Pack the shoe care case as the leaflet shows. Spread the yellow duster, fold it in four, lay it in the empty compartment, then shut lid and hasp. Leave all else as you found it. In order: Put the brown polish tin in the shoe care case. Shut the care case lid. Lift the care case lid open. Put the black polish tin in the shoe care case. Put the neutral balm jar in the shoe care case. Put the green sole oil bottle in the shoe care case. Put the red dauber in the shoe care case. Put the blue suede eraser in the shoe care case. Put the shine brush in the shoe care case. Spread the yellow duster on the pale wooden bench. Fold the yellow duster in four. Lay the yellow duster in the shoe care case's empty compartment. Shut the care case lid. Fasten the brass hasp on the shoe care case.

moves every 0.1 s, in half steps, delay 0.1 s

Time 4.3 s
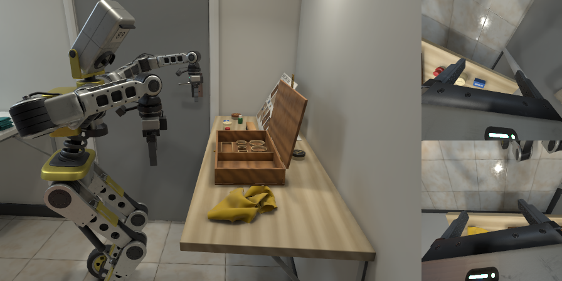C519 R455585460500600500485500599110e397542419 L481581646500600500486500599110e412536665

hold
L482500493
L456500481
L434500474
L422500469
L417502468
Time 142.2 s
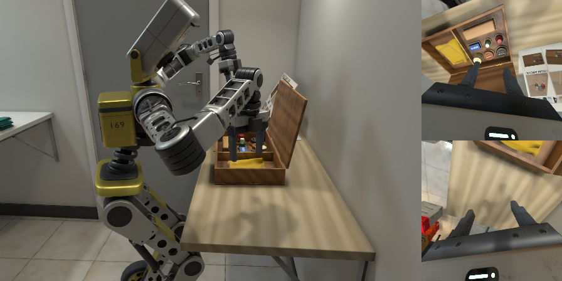C519 R523582445500600501587499548080e481553394 L529554563522596486555500584052e471524626

R497528485 L565450434491478485500
L566450435493476484500
L565448437496474483500e526462428
L565448437497474482500e521462421
L565448437495476481500
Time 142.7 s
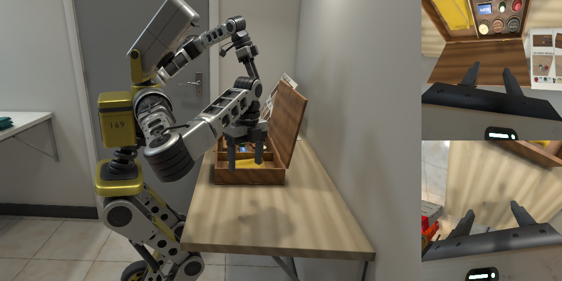C519 R522586442500600500587500549080e476557393 L546540545538591488534499594052e481514607

L565448437494474482500
L565450440495474481500
L560456443495474481500
L549472453496480486500
L536488465498488490500
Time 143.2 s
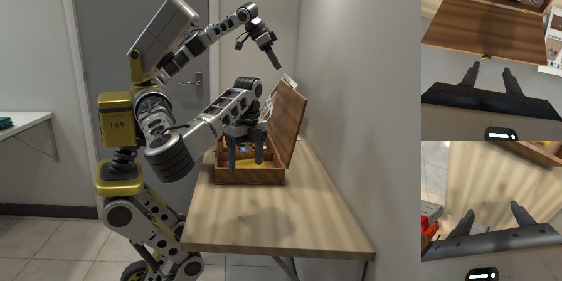C519 R522586442500600500587500549080e476557393 L563527529555584495510500599052e487508582

L521498484499494494500
L507500495
hold
hold
L507530504e503504515
L512560505500500500493e510514526
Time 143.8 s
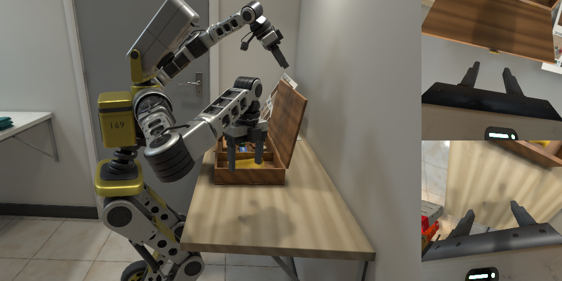C519 R522586442500600500587500549080e476557393 L567526525557582496506500600052e488509574

L513564506e512518526
L510552503500500500495
L506534502
L504522501
L503510500
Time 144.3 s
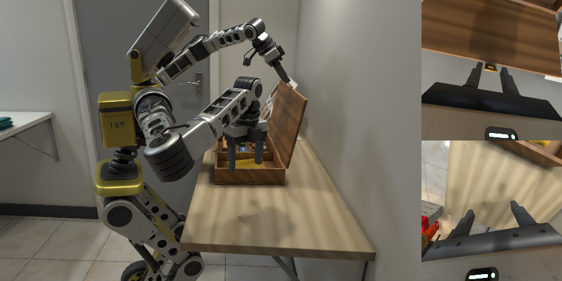C519 R522586442500600500587500549080e476556393 L570540526557582497506500600040e491513579

hold
hold
L500500500500500500484
hold
hold
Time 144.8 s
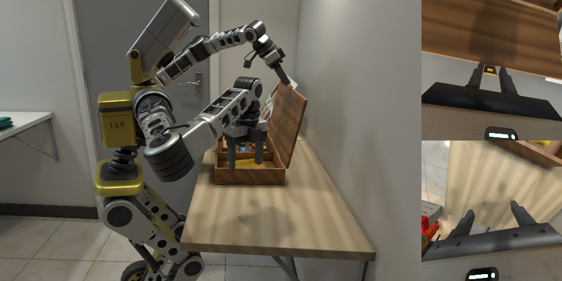C519 R522586442500600500587500549080e476556393 L570542526557582496506500600026e491513580

hold
L497500503
L488498505500500503500
L472496505501500506500
L448496506501500508500
L426496508500500513500
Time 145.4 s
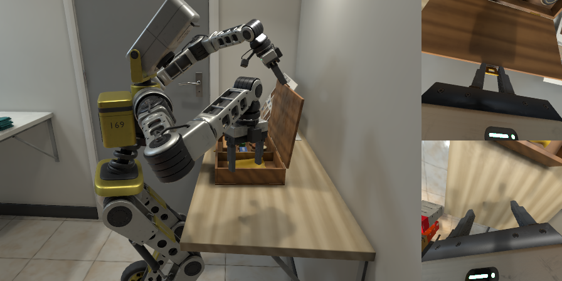C519 R522586442500600500587500549080e476556393 L566541526555583497506500600026e490512581

L411500510500500516500e472478537
L406508510500500516500e472478537
L406518510502500517500e477486538
L409524510500500518500e481490536
L410532511500500518500
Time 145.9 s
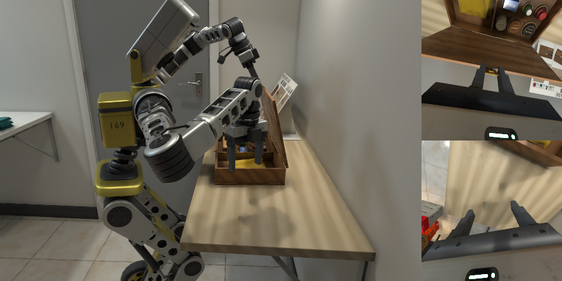C519 R522586442500600500587500549080e476557393 L541543527544590497506500600026e484507590

L413540511502500517500
L417548512502500517500
L421556510502500517500
L426566511502498517500e497510523
L429572511500498518500e500512518
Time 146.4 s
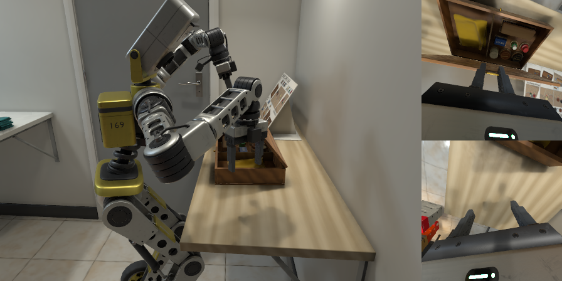C519 R522586442500600500587500549080e476557393 L518555528530595498506500600026e481508598

L434580511502500520500e507518516
L440588510502500517500
L447594508502500517500
L455594507502500517500
L466590506500500516500
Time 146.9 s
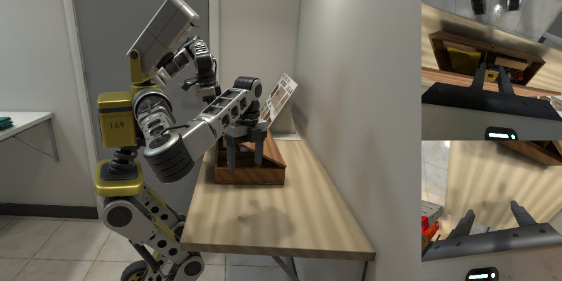C519 R522586442500600500587500549080e476557393 L502578530515599499506500600026e484513601

L475580505501500514500e524532496
L483568504501500511500e521526494
L490556502501500508500
L495544503501500508500
L497534503
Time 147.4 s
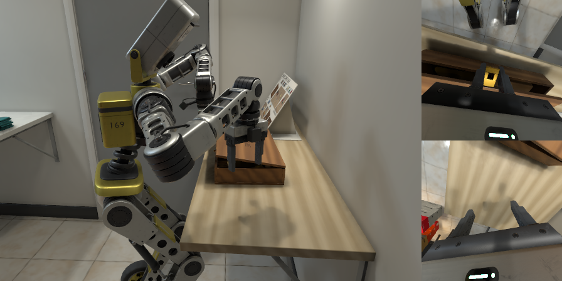C519 R522586442500600500587500549080e476556393 L496598530505600499506500600026e490521600

L500526503502500504500
L500520503
L503516503500500503500
L503514503500500503500
L503512503
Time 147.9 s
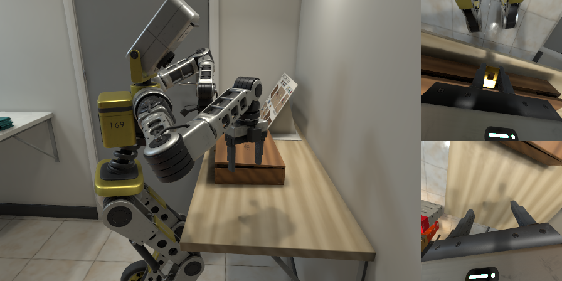C519 R522586442500600500587500549080e476556393 L495604530501600500506500600026e493526599

L503512503
L503510503
L503510503
L503510503
L503508503
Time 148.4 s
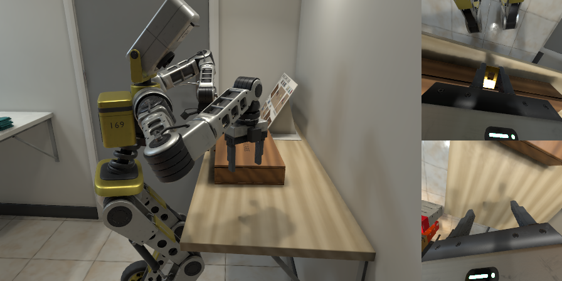C519 R522586442500600500587500549080e476557393 L495607530501600500506500600026e494528598

L503504503
hold
L503502503
hold
hold
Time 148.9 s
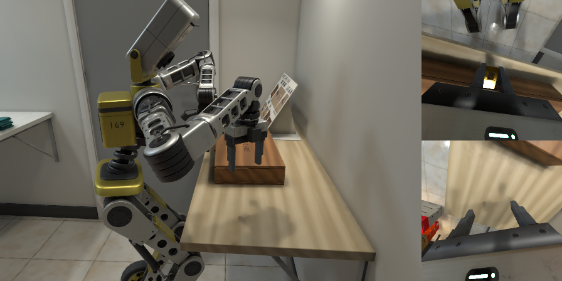C519 R522586442500600500587500549080e476556393 L495608530501600500506500600026e494528598

L503500503502500501510
L503492503500500500500
L497470500499500489500
L493450499499500479476
L496458499e480462499
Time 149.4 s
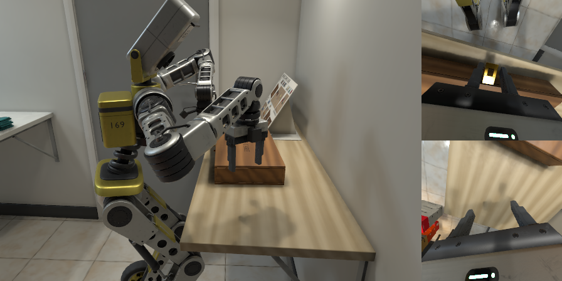C519 R522586442500600500587500549080e476557393 L495604531506600499506500600036e493526599

L503480500
L507506501500500500500
L507524501
L508534499
L511538499
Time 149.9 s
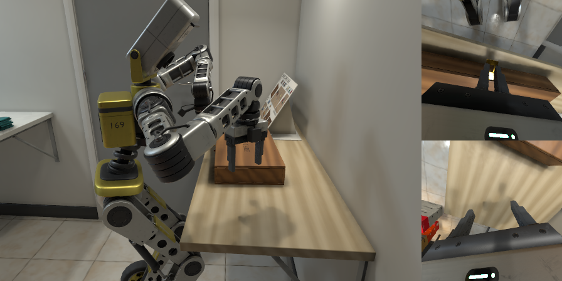C519 R522586442500600500587500549080e476557393 L496603531510599500506500600012e491522599

L516538500
L516534500
L514524499
L511516499
L508508499
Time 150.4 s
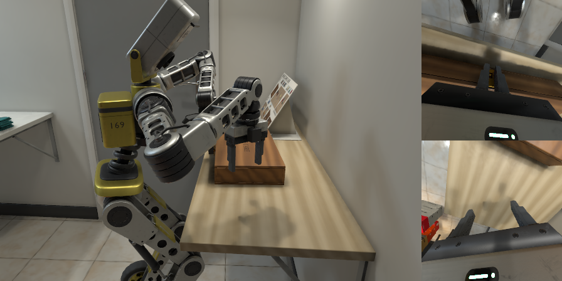C519 R522586442500600500587500549080e476557393 L500611530510599499506500600012e495528597

L506500499
L486488501
L469474503
L469446503
L483422504498500499511e469456519
